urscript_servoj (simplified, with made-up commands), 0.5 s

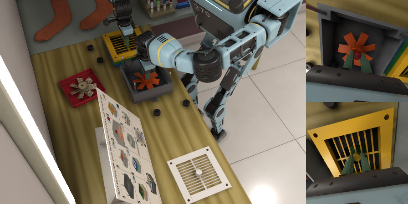R joints 95 69 -90 130 72 -81 82, 362 -297 55, 0 -1 -100, -32 -95 1, 22. L joints 112 2 -104 90 87 -75 70, 429 -64 63, 0 -1 -100, -32 -95 1, 22. Torso joints 422. Base. Camera 1068 720 1240, -39 -44 -81, -76 65 0
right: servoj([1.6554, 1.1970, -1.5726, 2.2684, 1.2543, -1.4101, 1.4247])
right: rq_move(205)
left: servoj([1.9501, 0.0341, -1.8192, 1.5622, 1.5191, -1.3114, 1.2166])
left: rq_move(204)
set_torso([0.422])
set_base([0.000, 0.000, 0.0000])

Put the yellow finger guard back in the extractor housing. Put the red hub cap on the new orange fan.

right: servoj([1.6536, 1.1954, -1.5738, 2.2665, 1.2530, -1.4093, 1.4248])
right: rq_move(254)
left: servoj([1.9544, 0.0323, -1.8246, 1.5569, 1.5258, -1.3063, 1.2120])
left: rq_move(160)
